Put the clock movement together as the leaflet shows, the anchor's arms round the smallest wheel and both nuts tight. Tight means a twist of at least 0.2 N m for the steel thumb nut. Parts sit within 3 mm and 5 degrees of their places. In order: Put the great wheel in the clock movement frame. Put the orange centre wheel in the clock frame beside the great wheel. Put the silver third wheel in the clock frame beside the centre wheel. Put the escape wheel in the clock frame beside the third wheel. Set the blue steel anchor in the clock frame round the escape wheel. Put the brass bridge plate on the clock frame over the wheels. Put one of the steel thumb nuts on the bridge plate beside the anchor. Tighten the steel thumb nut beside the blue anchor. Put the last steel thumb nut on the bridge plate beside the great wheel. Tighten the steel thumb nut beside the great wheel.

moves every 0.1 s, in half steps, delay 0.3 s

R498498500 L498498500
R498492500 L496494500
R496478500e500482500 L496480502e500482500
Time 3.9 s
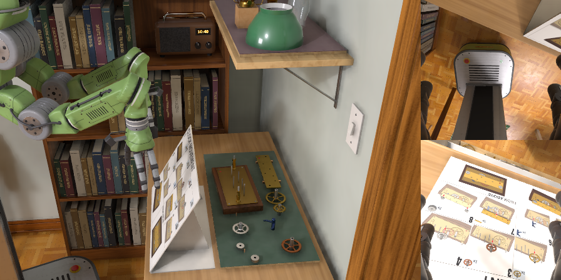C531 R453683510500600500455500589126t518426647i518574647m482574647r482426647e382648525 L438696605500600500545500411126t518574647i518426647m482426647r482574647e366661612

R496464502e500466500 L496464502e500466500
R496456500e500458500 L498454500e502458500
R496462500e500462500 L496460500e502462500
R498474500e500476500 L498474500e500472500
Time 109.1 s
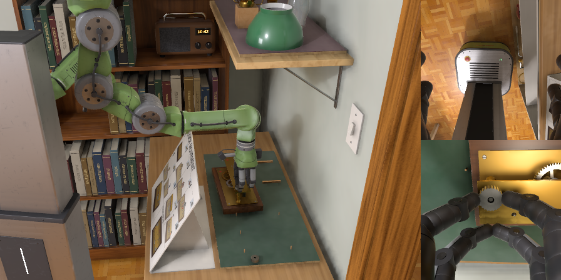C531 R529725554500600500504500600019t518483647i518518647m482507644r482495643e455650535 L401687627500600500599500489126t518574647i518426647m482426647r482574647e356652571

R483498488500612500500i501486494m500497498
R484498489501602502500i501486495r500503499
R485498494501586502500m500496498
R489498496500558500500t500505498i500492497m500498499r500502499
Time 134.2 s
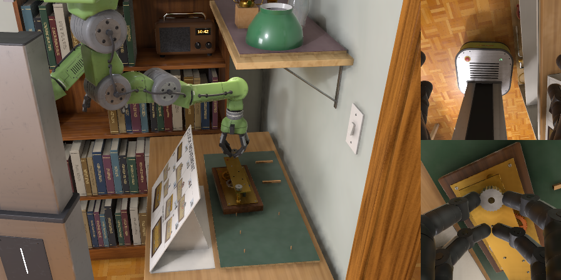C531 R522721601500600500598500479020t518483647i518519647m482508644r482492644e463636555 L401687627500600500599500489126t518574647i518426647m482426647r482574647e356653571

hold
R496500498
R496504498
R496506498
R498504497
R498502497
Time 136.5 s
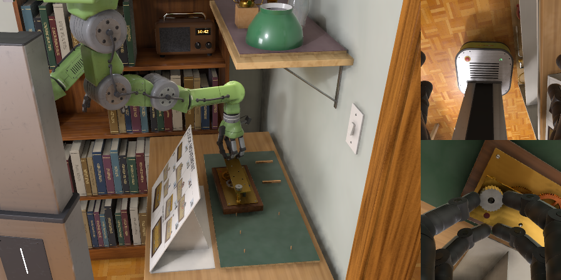C531 R519725603500600500545500411020t518483647i518519647m482508644r482492644e461641556 L401687627500600500599500489126t518574647i518426647m482426647r482574647e356653571

R504498515500614500500
R507498512500614500500t500510497i500487496m500499500r500501500
R510496510500614500500t500510496i500486495m500498499r500502499
R513498507500614500500m500497499r500503499
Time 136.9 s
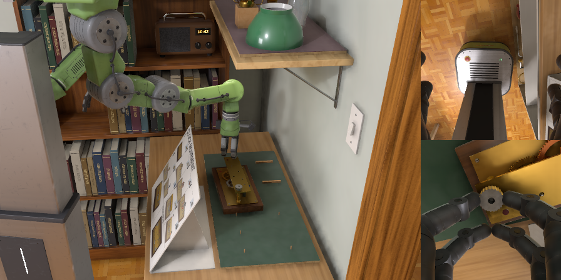C531 R519725607500600500463500407020t518483647i518519647m482508643r482493643e463642558 L401687627500600500599500489126t518574647i518426647m482426647r482574647e356653571

R515498503500614500500m500498499r500502499
R516496501500614500500i500487496
R515496496500616500500r500501500
R515496493500616500500
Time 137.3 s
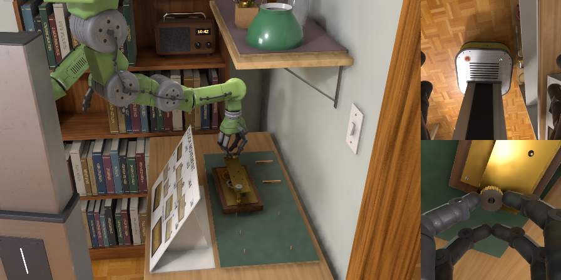C531 R522725609500600500406500465019t518484647i518519647m482507643r482493643e465643560 L401687627500600500599500489126t518574647i518426647m482426647r482574647e356653571

R513496490500614500500
R510496487499614498500
R508496484499614498500t500509497m500499500e505500496
R505498481500614500500
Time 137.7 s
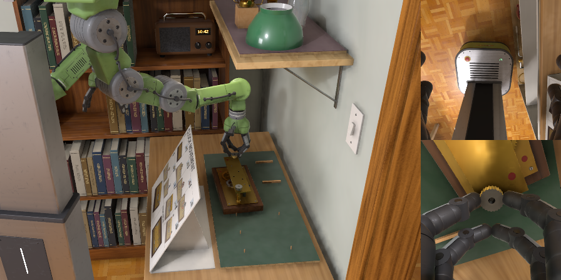C531 R525725609499600500412499547019t518484646i518519647m482507643r482493643e467644560 L401687627500600500599500489126t518574647i518426647m482426647r482574647e356653571

R502498480502614499500r500501500
R498496481500614500500i500487496m500499500
R495496481500614500500t500508497i500488496m500501500r500499500
R491498482500614500500i500489496
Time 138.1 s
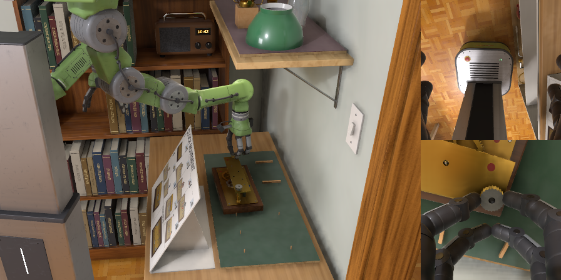C531 R527725606500600500476500597019t518484647i518519647m482507643r482493643e467646559 L401687627500600500599500489126t518574647i518426647m482426647r482574647e356653571

R488498484500612500500t500507497m500502500r500498500
R487496487500596500500i500490497
R488496491500574500500t500506498i500492498m500501500r500499500
R494498495500542500500t500502499i500497499m500499500r500501500
